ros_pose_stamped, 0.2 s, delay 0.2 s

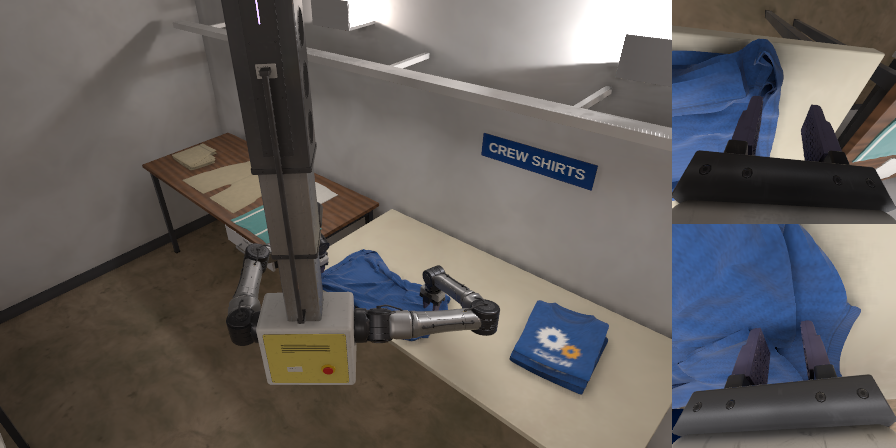R 411 -459 42, 2 3 -100, -67 -74 -3, 36. L 657 52 67, 18 16 -97, 70 67 24, 44. Base. Camera -1154 -232 1529, 83 8 -55, 5 -100 -7
right_pose: {position: {x: 0.4109, y: -0.4593, z: 0.0423}, orientation: {x: -0.933, y: 0.358, z: -0.005, w: 0.016}}
right_gripper: {position: 0.0363}
left_pose: {position: {x: 0.6571, y: 0.0523, z: 0.0665}, orientation: {x: 0.389, y: 0.913, z: 0.110, w: 0.049}}
left_gripper: {position: 0.0438}
base: {forward: 0.0000, left: 0.0000, turn_left: 0.000}

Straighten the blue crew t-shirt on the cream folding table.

right_pose: {position: {x: 0.4117, y: -0.4588, z: 0.0203}, orientation: {x: -0.933, y: 0.359, z: -0.005, w: 0.016}}
left_pose: {position: {x: 0.6569, y: 0.0521, z: 0.0664}, orientation: {x: 0.389, y: 0.913, z: 0.110, w: 0.049}}
